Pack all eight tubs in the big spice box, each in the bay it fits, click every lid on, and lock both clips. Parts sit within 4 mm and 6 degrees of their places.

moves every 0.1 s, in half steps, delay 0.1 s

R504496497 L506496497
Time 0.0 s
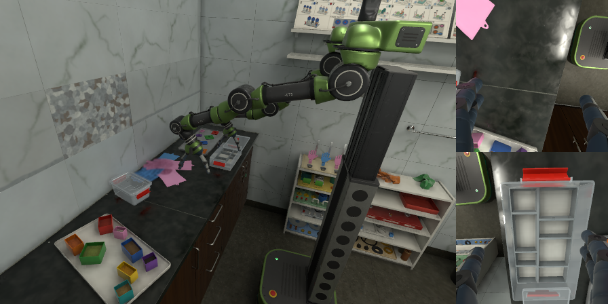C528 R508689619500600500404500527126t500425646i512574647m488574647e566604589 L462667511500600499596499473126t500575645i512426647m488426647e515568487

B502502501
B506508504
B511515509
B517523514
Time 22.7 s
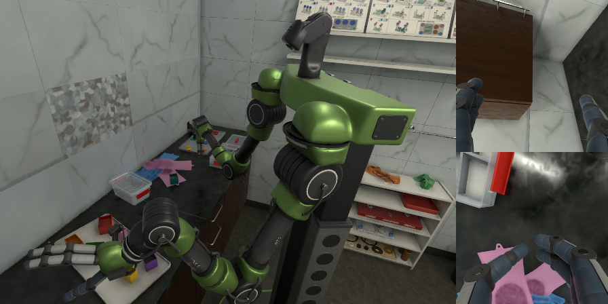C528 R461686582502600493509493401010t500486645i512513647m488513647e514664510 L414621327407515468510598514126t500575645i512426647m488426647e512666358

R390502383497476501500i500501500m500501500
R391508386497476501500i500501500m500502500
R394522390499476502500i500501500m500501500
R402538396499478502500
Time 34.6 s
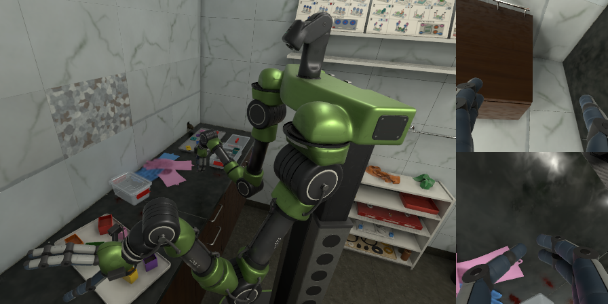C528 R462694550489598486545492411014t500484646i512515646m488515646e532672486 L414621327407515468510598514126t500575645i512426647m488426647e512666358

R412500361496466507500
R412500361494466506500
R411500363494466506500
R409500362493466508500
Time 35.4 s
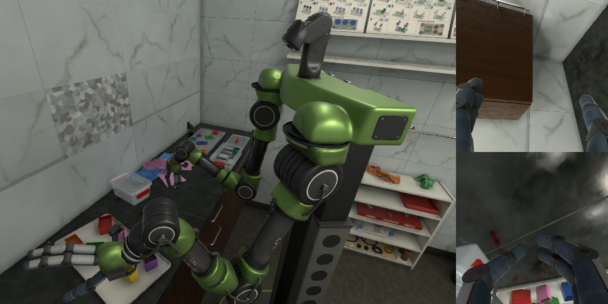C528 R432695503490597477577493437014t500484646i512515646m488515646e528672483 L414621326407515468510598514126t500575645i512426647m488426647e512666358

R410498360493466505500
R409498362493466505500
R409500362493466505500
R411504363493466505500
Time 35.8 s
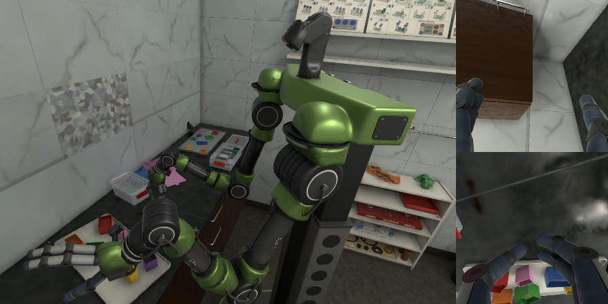C528 R416695479494596472589492455014t500484646i512515646m488515646e516670481 L414621326407515468510598514126t500575645i512426647m488426647e512666358

R411508363493466505500
R418514374494470503500i500501500
R430524389494474503500
R449530418494480503500
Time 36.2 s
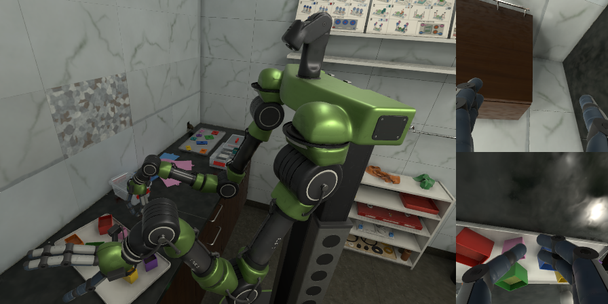C528 R401696455498595468596493474014t500484646i512515646m488515646e502665477 L414621326407515468510598514126t500575645i512426647m488426647e512666358

R469532449
R484526475497494501500
R494514490499498502500
hold
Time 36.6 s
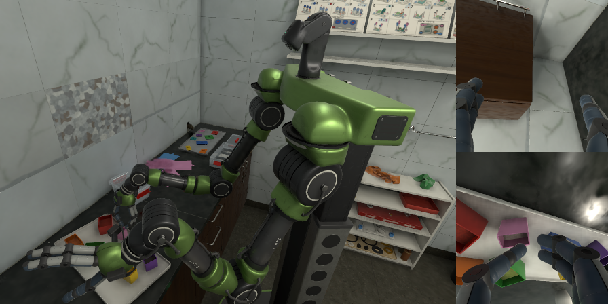C528 R394701444501594466598493483014t500484646i512516646m488515646e496662474 L414621326407515468510598514126t500575645i512426647m488426647e512666358

hold
hold
R500510500
R497522501
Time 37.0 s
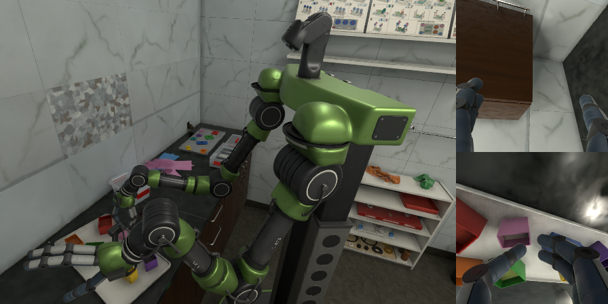C528 R394702444500594466598493483014t500484646i512516646m488515646e496662473 L414621326407515468510598514126t500575645i512426647m488426647e512666358

R497532501
R499532502
R502522501499498502500
hold
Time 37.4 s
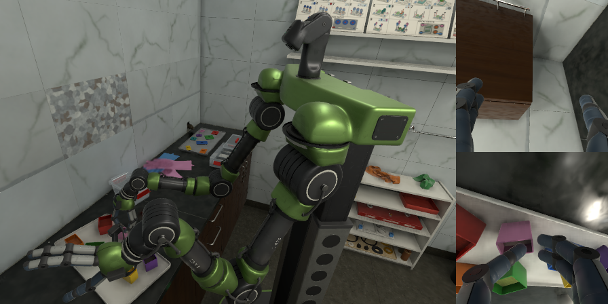C528 R393707444500594465598493483015t500484646i512516646m488515646e496662473 L414621326407515468510598514126t500575645i512426647m488426647e512666358

hold
R502500501500500500500t500504500i500496500m500497500
R502500501t500505500m500496500
Rt500505500i500495500m500496500
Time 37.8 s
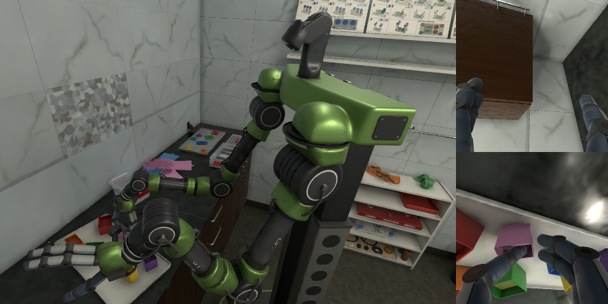C528 R393708444500594465598494484013t500485645i512515646m488515646e496662474 L414621326406514468510598514126t500575645i512426647m488426647e512666358

Rt500505500i500495500m500496500
Rt500505500i500495500m500496500
Rt500505500i500495500m500496500
Rt500504500i500499500m500495500
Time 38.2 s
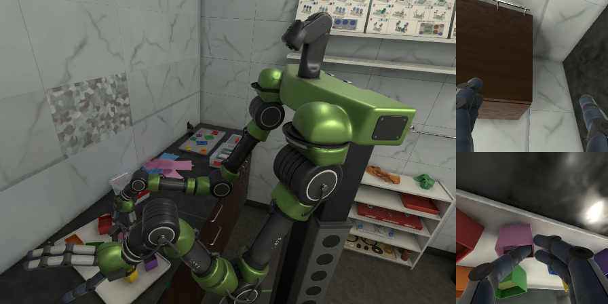C528 R393708444500594465598494484002t500491645i512510647m488510646e496662474 L414621326407515468510598514126t500575645i512426647m488426647e512666358

Rt500504498i500496498m500497499
Rt500515492i500487494m500488495
Rt500524484i500479489m500481489
Rt500525484i500479489m500480489
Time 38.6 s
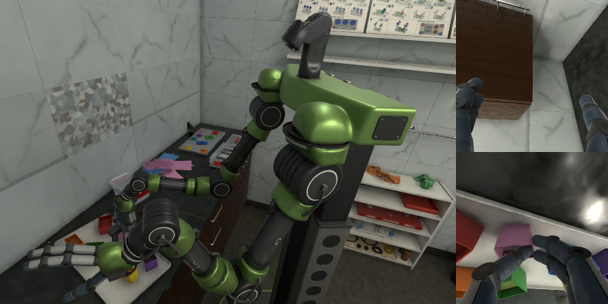C528 R393708444500594465598494484000t500494645i512508646m488508646e496662474 L414621326407515468510598514126t500575645i512426647m488426647e512666358

Rt500518489i500484492m500485492
hold
Rt500517491
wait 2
R502486501
R502472501
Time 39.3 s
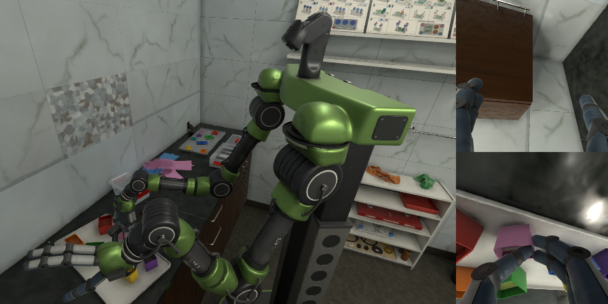C528 R393708444500594465598494484000t500494644i512507646m488507646e496662474 L414621326407515468510598514126t500575645i512426647m488426647e512666358

R504444502
R507422508500504500500
R520410529500514500500
R539414558500528500500
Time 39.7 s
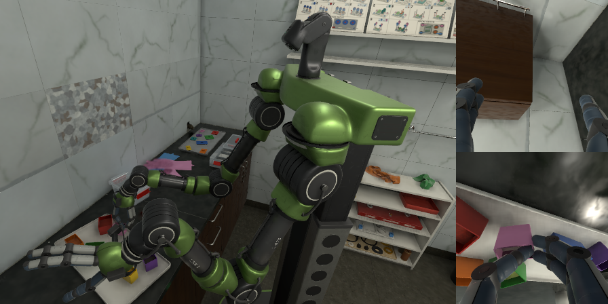C528 R394701444500594465598494483000t500494644i512507646m488507646e496662474 L414621326407515468510598514126t500575645i512426647m488426647e512666358

R559432592501544498500t500519489m500484492
R576450616499556497500t500521487i500481491m500482491
R586470631499562497500t500524485i500479489m500480489
R591484638501566498500t500525484i500478488m500479488
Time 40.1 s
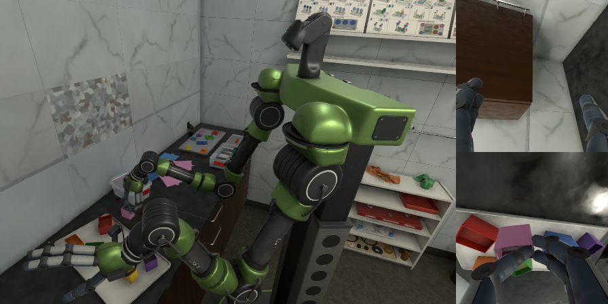C528 R402688457492594466592494462000t500494644i512507646m488507646e503666477 L414621326406515468510598514126t500575645i512426647m488426647e512666358

R591494638501568498500
R591498638501568498500
R591500638501568498500
R591500638501568498500
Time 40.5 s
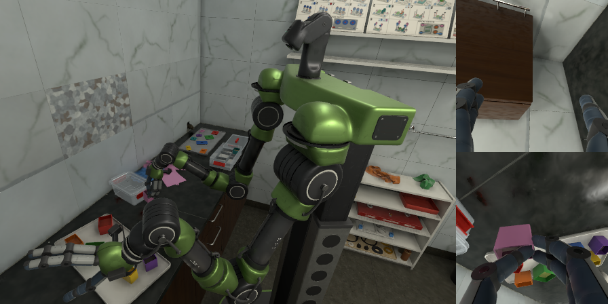C528 R416686481480594471570493429000t500495644i512507646m488507646e518670481 L414621326406514468510598514126t500575645i512426647m488426647e512666358

R591502638501568498500
R591502638501568498500
R591502638501568498500
R591500638501568498500
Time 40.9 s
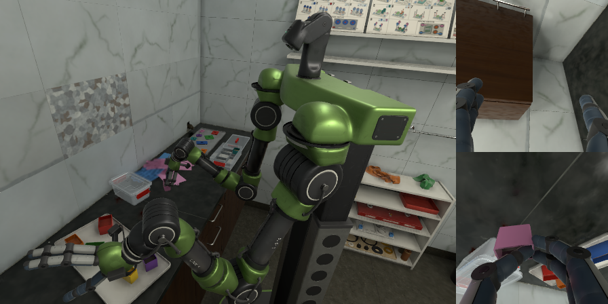C528 R431686505471594481537492407000t500495644i512507646m488507646e529672482 L414621326406514468510598514126t500575645i512426647m488426647e512666358

R591500638501568498500
R591500638501568498500
R589500637501568498500
R588500639501568498500
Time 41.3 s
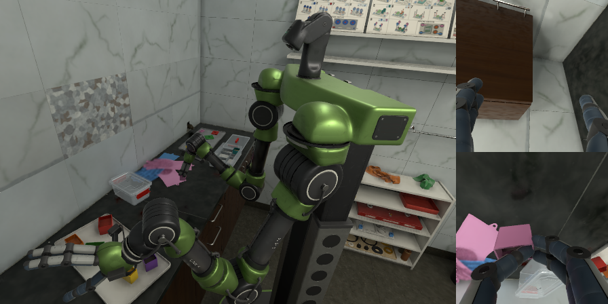C528 R446686529466594493498492400000t500495644i512507646m488507646e534672482 L414621326406515468510598514126t500575645i512426647m488426647e512666358

R588500639502568496500
R590500640499568497500
R591500638499568497500
R591500638501568498500
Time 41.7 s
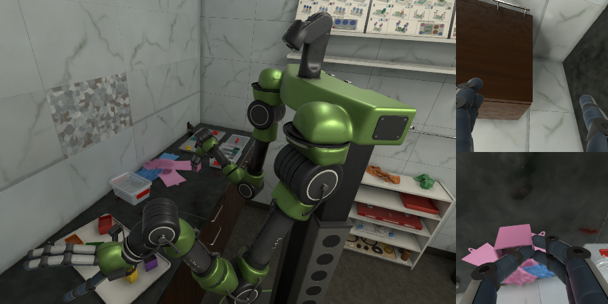C528 R461686553466594506459491409000t500495644i512507646m488507646e532672485 L414621326406515468510598514126t500575645i512426647m488426647e512666358

R589500637501568498500
R588500639501570498500
R588500639501570498500
R588500639501568498500
